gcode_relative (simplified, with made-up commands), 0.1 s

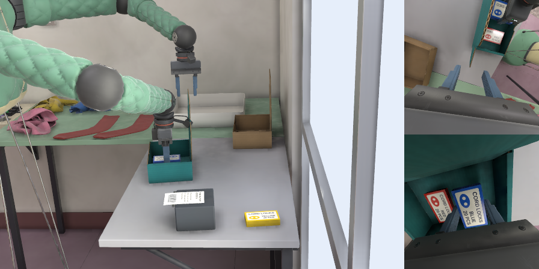R 663 6 58, 0 0 -100, 8 -100 0, 55. L 733 212 241, -2 -10 -99, -100 -9 2, 50. Base. Camera 861 -1735 736, -4 95 -32, 100 2 -5

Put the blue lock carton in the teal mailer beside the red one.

T1 G91 G1 X-0.3 Y0.4 Z-11.7 A0.0 B0.0 C0.0 S52.1
